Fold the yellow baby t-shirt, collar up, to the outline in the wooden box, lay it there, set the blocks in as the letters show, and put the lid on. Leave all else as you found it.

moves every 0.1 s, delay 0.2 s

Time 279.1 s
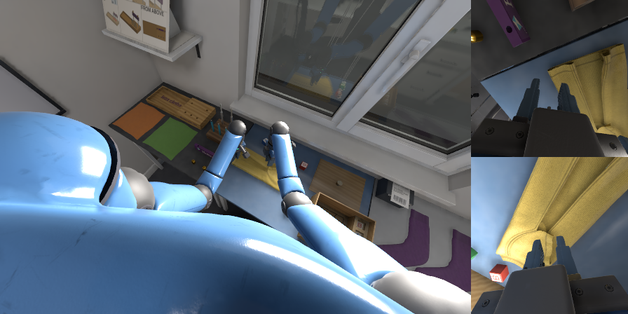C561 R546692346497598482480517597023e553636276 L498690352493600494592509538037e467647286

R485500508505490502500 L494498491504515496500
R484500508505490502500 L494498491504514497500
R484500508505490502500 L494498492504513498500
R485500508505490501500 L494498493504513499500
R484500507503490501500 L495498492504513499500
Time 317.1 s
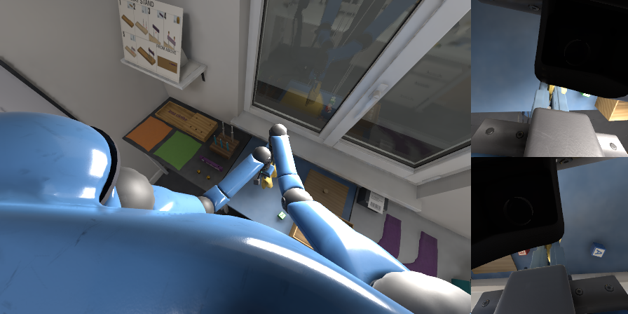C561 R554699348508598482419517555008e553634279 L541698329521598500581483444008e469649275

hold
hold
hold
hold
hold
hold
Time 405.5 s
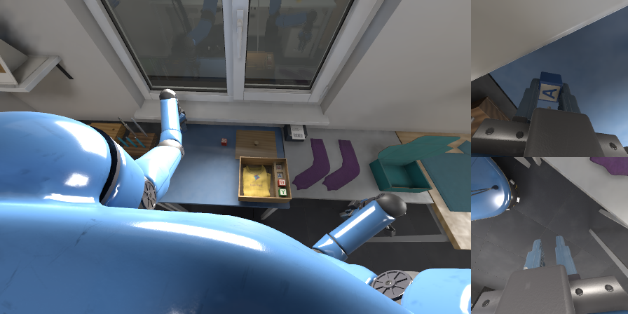C561 R628690277500600500575500566022e564650233 L421687401500600500578500438033e440626323

L520488492500506499500
L522489492500506499500
L524491491499505500500
L527493490499505500500
L529496488500506500500
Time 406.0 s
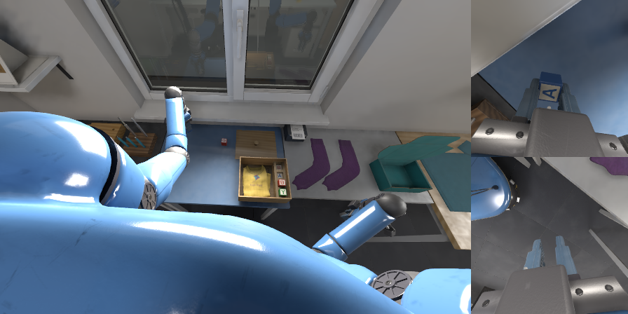C561 R628690277500600500575500566022e564650233 L433680396500600500570500429033e446631318

L531498488500506500500
L532499487500506500500
L534500486500506500500
L536500485500506499500
L537500484499505499500
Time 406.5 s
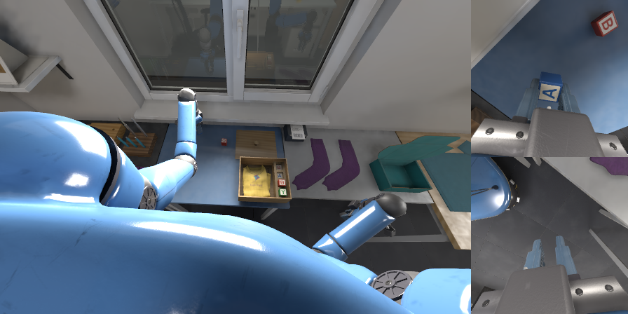C561 R628690277500600500575500566022e564650233 L449679390500600500562500422033e451636313

L537500483499505500500
L539500483500506500500
L540500482500506500500
L540499482500506500500
L540499481500506499500
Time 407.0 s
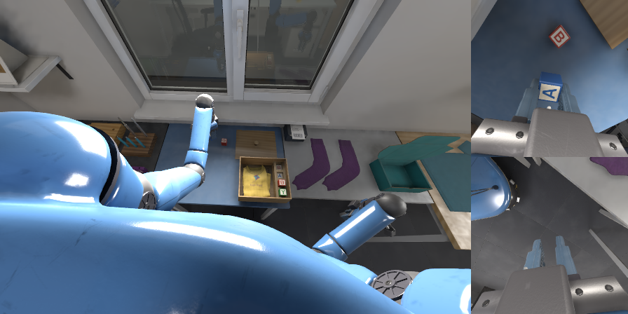C561 R628690277500600500575500566022e564650233 L470679381500600500553500415033e459640305

L541499480500505499500
L541500479500506500500
L541500479500506500500
L541500479500505499500
L541500478499506499500
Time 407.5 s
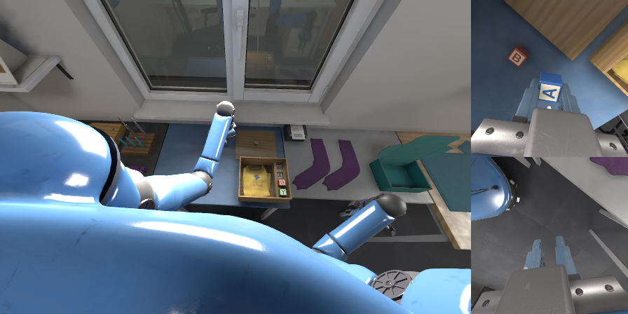C561 R628690277500600500575500566022e564650233 L492679370499600500544501410033e466643298

L541500478499506500500
L540499478500506500500
L539500477500506499500
L538500477500506499500
L537499478500505500500
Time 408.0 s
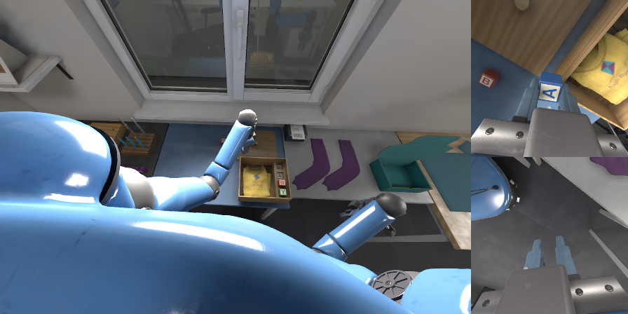C561 R628690277500600500575500566022e564650233 L515679358500600500533500406033e473643294

L536499479500505500500
L534500479500506499500
L533500480499506499500
L531499481499506500500
L530499481500506500500
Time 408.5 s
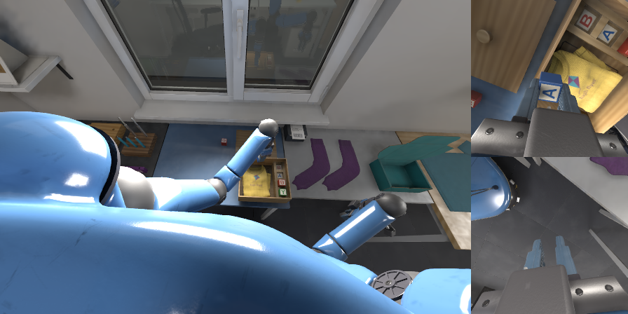C561 R628690277500600500575500566022e564650233 L537679345500600500522500402033e482642291

L528499482500506500500
L526499484500506499500
L523500486500505499500
L521500487500505500500
L518500488500506500500
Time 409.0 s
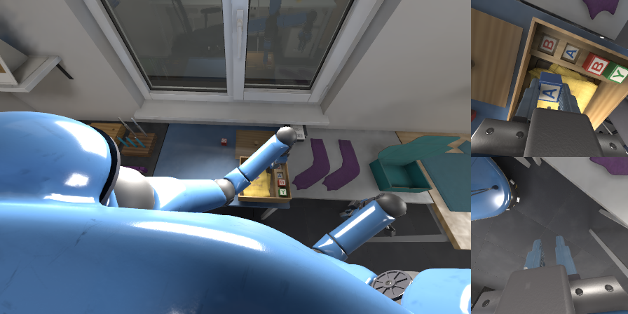C561 R628690277500600500575500566022e564650233 L551679337500600500512500401033e488640289

L516499489500506500500
L513499491500506500500
L510499494500506499500
L507500496500506499500
L504500497500505500500
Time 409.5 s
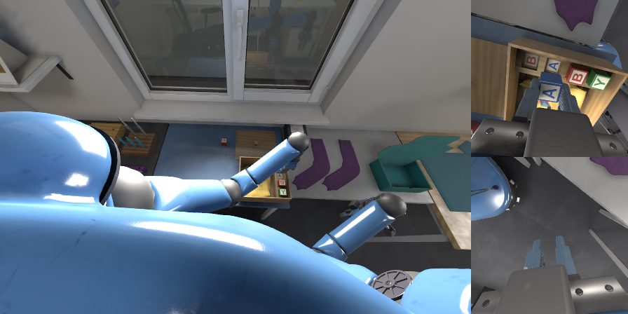C561 R628690277500600500575500566022e564650233 L559679331500600500501500400033e494638288

hold
L500499500500501500500
L500499500
hold
L500501500
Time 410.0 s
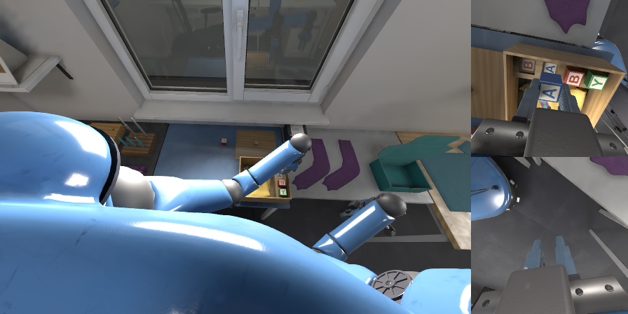C561 R628690277500600500575500566022e564650233 L561679330500600500495500400033e495637288

L500508500
L500515500
L499519499
L499519499
L500517499
L500512500
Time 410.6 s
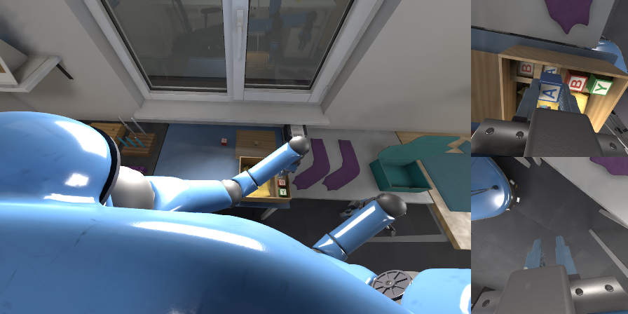C561 R628690277500600500575500566022e564650233 L561684330500600500495500400033e494638288

L500506500
hold
hold
hold
hold
